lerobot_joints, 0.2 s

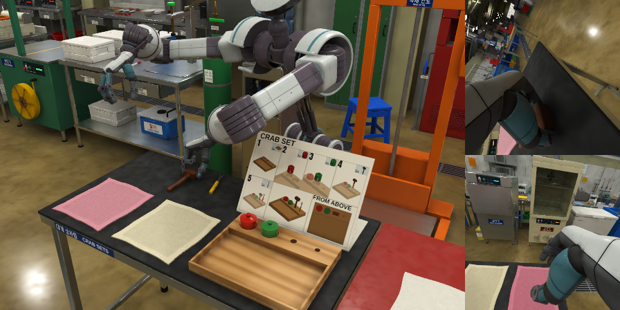R joints 88 65 -50 123 -110 67 -120, 669 -202 1198, 7 42 -91, 100 3 9, 58, tips 21 19 153, 30 97 155, 5 98 155. L joints 105 14 -124 131 12 -73 61, 445 -129 845, 46 17 -87, -35 94 0, 34, tips 21 -20 153, 22 -94 155, 9 -54 85. Torso joints 492. Base. Camera 1249 1218 1695, -54 -71 -45, -80 61 -1
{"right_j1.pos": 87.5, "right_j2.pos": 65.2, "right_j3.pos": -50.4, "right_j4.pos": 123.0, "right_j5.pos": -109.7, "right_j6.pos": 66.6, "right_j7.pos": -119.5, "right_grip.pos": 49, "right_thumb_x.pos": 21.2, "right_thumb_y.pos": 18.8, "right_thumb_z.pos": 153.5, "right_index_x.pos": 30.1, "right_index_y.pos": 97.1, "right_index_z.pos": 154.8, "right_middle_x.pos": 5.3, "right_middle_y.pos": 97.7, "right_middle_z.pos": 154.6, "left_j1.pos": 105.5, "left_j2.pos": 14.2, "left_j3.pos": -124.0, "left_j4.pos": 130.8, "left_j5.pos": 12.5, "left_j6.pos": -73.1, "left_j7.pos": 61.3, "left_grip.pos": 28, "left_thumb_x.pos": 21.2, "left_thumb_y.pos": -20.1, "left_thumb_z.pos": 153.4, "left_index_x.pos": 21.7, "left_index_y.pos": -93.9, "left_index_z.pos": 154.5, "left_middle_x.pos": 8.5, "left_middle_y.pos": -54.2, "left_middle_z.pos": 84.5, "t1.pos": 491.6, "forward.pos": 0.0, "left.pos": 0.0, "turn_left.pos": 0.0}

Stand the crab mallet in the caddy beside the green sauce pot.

{"right_j1.pos": 87.5, "right_j2.pos": 65.3, "right_j3.pos": -50.4, "right_j4.pos": 123.0, "right_j5.pos": -109.7, "right_j6.pos": 66.7, "right_j7.pos": -119.5, "right_grip.pos": 49, "right_thumb_x.pos": 21.2, "right_thumb_y.pos": 18.6, "right_thumb_z.pos": 153.7, "right_index_x.pos": 30.1, "right_index_y.pos": 97.3, "right_index_z.pos": 154.8, "right_middle_x.pos": 5.4, "right_middle_y.pos": 98.2, "right_middle_z.pos": 154.5, "left_j1.pos": 106.3, "left_j2.pos": 14.4, "left_j3.pos": -123.2, "left_j4.pos": 131.7, "left_j5.pos": 13.6, "left_j6.pos": -73.4, "left_j7.pos": 60.9, "left_grip.pos": 16, "left_thumb_x.pos": 23.2, "left_thumb_y.pos": -48.2, "left_thumb_z.pos": 148.2, "left_index_x.pos": 25.6, "left_index_y.pos": -66.1, "left_index_z.pos": 148.5, "left_middle_x.pos": 8.5, "left_middle_y.pos": -54.2, "left_middle_z.pos": 80.5, "t1.pos": 491.6, "forward.pos": -0.1, "left.pos": -0.1, "turn_left.pos": 0.0}
